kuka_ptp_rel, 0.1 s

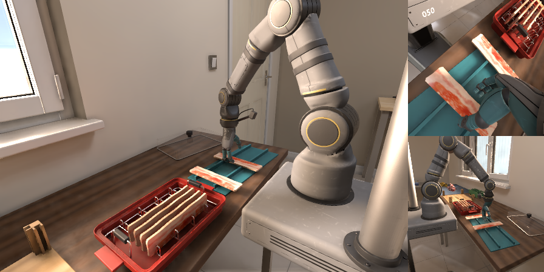R joints 2 17 -15 123 9 41 -111, 367 -113 63, -2 -57 -82, 3 82 -57, 53, tips 13 7 105, 18 72 106, 3 72 106. Torso joints 551. Base. Camera -16 537 410, 60 -73 -34, -78 -62 -3

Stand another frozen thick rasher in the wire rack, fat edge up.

PTP_REL {A1 0.29, A2 1.29, A3 0.31, A4 0.19, A5 0.61, A6 -1.42, A7 -0.52}
GRIP(49.6)
SET_thumb({thumb_x -0.1, thumb_y 2.5, thumb_z 0.1})
SET_index({index_x 0.1, index_y -1.6, index_z 0.1})
SET_middle({middle_x 0.0, middle_y -2.5, middle_z 0.0})
